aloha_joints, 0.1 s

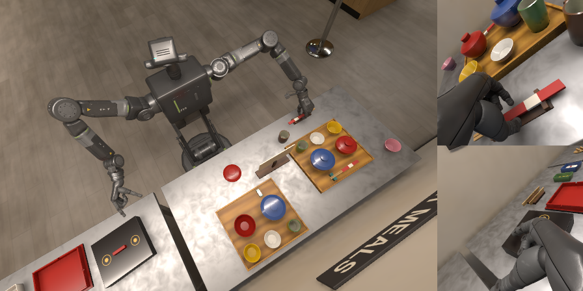R joints 0 135 -50 131 -33 -42 -127, 381 -492 251, 80 34 -50, 39 -92 0, 67, tips 15 -9 124, 15 102 125, 6 44 74, -10 40 66, -22 40 59. L joints 59 95 -91 85 119 -22 -32, 361 611 35, 3 0 -100, -100 1 -3, 13, tips 15 -27 124, 16 -65 125, 6 -43 73, -10 -40 66, -21 -39 59. Torso joints 349. Base. Camera 764 -127 1215, -40 13 -91, 51 86 -10
[1.024, 1.662, -1.581, 1.476, 2.086, -0.377, -0.556, 0.13, 0.015, -0.027, 0.124, 0.016, -0.065, 0.125, 0.006, -0.043, 0.073, -0.010, -0.040, 0.066, -0.021, -0.039, 0.059, -0.007, 2.354, -0.871, 2.290, -0.577, -0.725, -2.217, 0.70, 0.015, -0.009, 0.124, 0.015, 0.102, 0.125, 0.006, 0.044, 0.074, -0.010, 0.040, 0.066, -0.022, 0.040, 0.059, 0.349, 0.000, 0.000, 0.000]

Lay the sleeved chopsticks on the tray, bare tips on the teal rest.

[1.018, 1.646, -1.591, 1.459, 2.102, -0.374, -0.570, 0.19, 0.015, -0.024, 0.124, 0.016, -0.070, 0.126, 0.006, -0.044, 0.074, -0.010, -0.040, 0.067, -0.021, -0.039, 0.060, -0.007, 2.354, -0.871, 2.290, -0.577, -0.725, -2.217, 0.70, 0.014, -0.009, 0.124, 0.015, 0.102, 0.125, 0.006, 0.044, 0.073, -0.010, 0.040, 0.066, -0.021, 0.040, 0.059, 0.349, 0.000, 0.000, 0.000]
